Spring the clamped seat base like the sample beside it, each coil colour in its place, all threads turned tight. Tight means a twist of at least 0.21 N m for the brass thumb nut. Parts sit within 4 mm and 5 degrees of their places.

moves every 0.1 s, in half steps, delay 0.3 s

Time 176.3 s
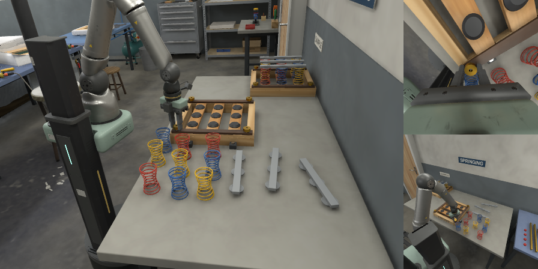C529 R465642522501600500563499422029e420506538

R498500498500618500500
R498500500500618500500
R498500500500616500500
R498500500500616500500
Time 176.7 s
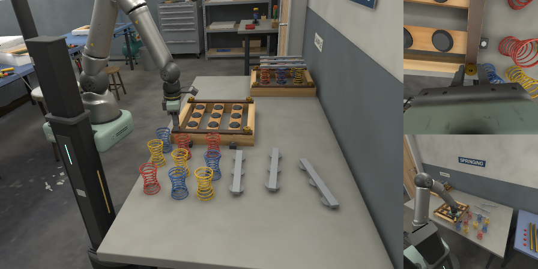C529 R465642522501600499480500402029e421507544

R498500500500616500500
R498500500500616498500
R498500500500616498500
R498500500500618500500e508508527
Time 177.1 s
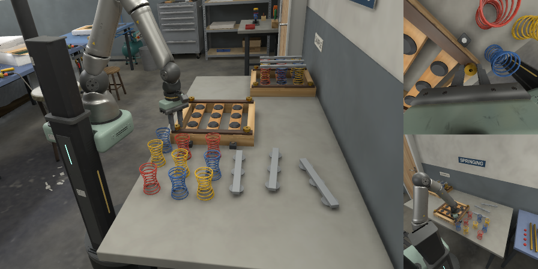C529 R465642522500600499411500454029e424508550

R498500500500618500500
R498500500500616498500
R500500500500616500500
R500500500500616500500
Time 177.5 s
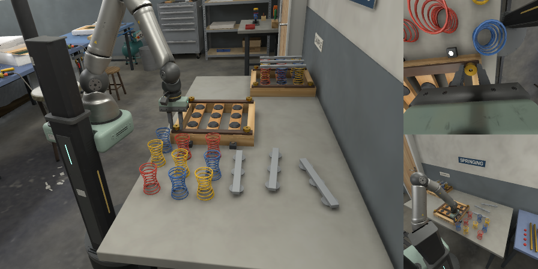C529 R465642522500600499408500539029e425509557

R500500500500616500500
R500500498500616500500
R500502498498616500500
R500502498498616500500e523538566
